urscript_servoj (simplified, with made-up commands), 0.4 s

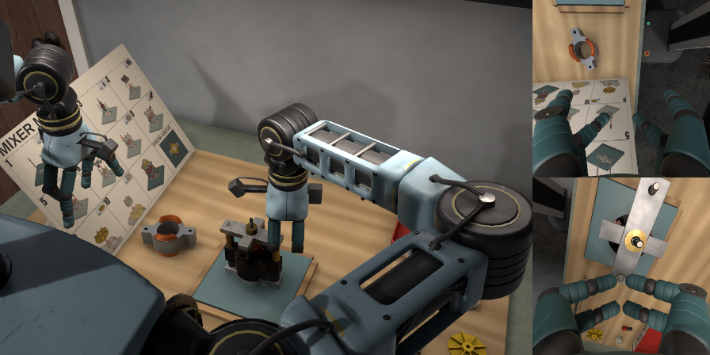R joints 96 42 -99 105 -87 83 -133, 458 -143 145, 0 0 -100, 96 27 0, 8, tips 19 -12 109, 19 12 109, -19 9 108, -19 -9 108. L joints 103 59 -94 123 -80 92 -119, 392 194 211, 0 -1 -100, -100 6 0, 112, tips 19 64 132, 19 -71 129, -19 -24 131, -19 24 131. Torso joints 754. Base. Camera -116 -324 780, 72 27 -64, 34 -94 -1
right: servoj([1.6677, 0.7347, -1.7317, 1.8363, -1.5249, 1.4567, -2.3239])
right: rq_move(236)
right: set_thumb([0.019, -0.012, 0.109])
right: set_index([0.019, 0.012, 0.109])
right: set_middle([-0.019, 0.009, 0.108])
right: set_ring([-0.019, -0.009, 0.108])
left: servoj([1.7948, 1.0306, -1.6428, 2.1502, -1.4043, 1.6000, -2.0801])
left: rq_move(0)
left: set_thumb([0.019, 0.064, 0.132])
left: set_index([0.019, -0.071, 0.129])
left: set_middle([-0.019, -0.024, 0.131])
left: set_ring([-0.019, 0.024, 0.131])
set_torso([0.754])
set_base([0.000, 0.000, 0.0000])

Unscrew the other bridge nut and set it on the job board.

right: servoj([1.6750, 0.7520, -1.7420, 1.9124, -1.5339, 1.4519, -1.2027])
right: rq_move(231)
right: set_thumb([0.019, -0.014, 0.109])
right: set_index([0.019, 0.013, 0.109])
right: set_middle([-0.019, 0.012, 0.109])
right: set_ring([-0.019, -0.012, 0.109])
left: servoj([1.7919, 1.0316, -1.6452, 2.1519, -1.4087, 1.5967, -2.0798])
left: set_thumb([0.019, 0.064, 0.131])
left: set_middle([-0.019, -0.024, 0.132])
set_torso([0.755])
set_base([0.000, 0.000, 0.0001])
